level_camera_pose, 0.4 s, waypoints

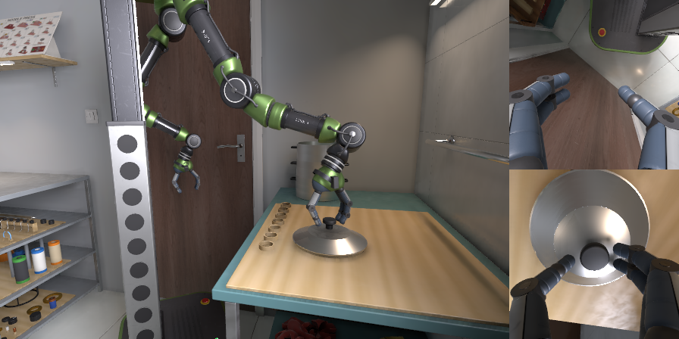R 209 284 766, 7 100 2, 97 -8 23, 50, tips 0 -34 146, 12 33 146, -12 33 147. L -332 331 1353, 14 99 5, -93 15 -33, 64, tips 0 41 145, 12 -40 146, -12 -40 146. Base. Camera 1163, 0 18 98, 100 1 0
R552571442507600502597492523050t500500500i500500500m500500500 L417583588514599505407515467064t500500500i500500500m500500500 B500500500

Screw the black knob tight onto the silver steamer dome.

R552571442502600506534493594050i500501500
